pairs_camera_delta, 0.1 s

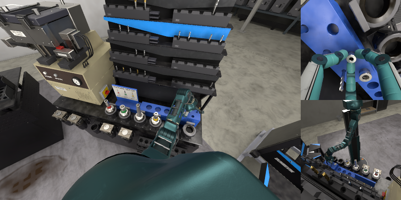R 259 96 792, 0 61 79, -98 17 -12, 18, tips 0 -16 154, 15 9 153, -16 9 154. Base. Head -35 52. Camera 835, 0 -61 -79

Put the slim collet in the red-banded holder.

position x=+0 y=+0 z=+0 grip=-16 thumb thumb_x=+0 thumb_y=+8 thumb_z=-5 index index_x=-10 index_y=-6 index_z=-6 middle middle_x=+11 middle_y=-6 middle_z=-6 | head pan=+0.2 tilt=+0.0
